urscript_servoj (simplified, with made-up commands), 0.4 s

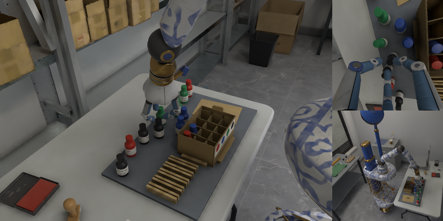R joints -23 48 -4 104 -35 19 -95, 562 120 663, 28 -15 -95, -81 50 -32, 29, tips 0 -22 147, 19 11 146, -19 11 147. Torso joints 412. Base. Camera 90 579 1147, 56 -59 -59, -73 -68 -3
servoj([-0.4094, 0.8432, -0.0733, 1.8100, -0.6184, 0.3331, -1.6556])
rq_move(204)
set_thumb([0.000, -0.022, 0.147])
set_index([0.019, 0.011, 0.146])
set_middle([-0.019, 0.011, 0.147])
set_torso([0.412])
set_base([0.000, 0.000, 0.0000])

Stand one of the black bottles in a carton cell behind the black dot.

servoj([-0.4298, 0.8984, -0.1003, 1.7968, -0.6311, 0.2885, -1.6244])
rq_move(216)
set_thumb([0.000, -0.019, 0.146])
set_index([0.016, 0.010, 0.146])
set_middle([-0.016, 0.009, 0.146])
